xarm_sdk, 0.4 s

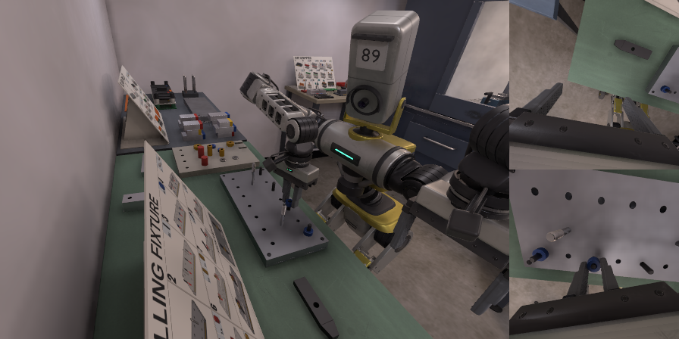R 331 40 34, 0 0 -100, 25 -97 0, 23. L 336 391 154, 0 0 -100, 0 -100 0, 110. Base. Camera 702 474 449, -43 -75 -50, -88 47 6
right.set_servo_cartesian([331.0, 40.1, 34.3, -180.0, 0.1, 14.7])
right.set_gripper_position(176)
left.set_servo_cartesian([336.2, 391.0, 154.2, -180.0, -0.1, 0.0])
left.set_gripper_position(850)
base.move(0.0, 0.0, 0.0)

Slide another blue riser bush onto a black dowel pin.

right.set_servo_cartesian([330.9, 40.1, 16.2, -179.9, 0.1, 14.7])
right.set_gripper_position(72)
left.set_servo_cartesian([336.4, 390.8, 154.3, -180.0, -0.1, 0.0])
base.move(0.1, -0.2, 0.0)
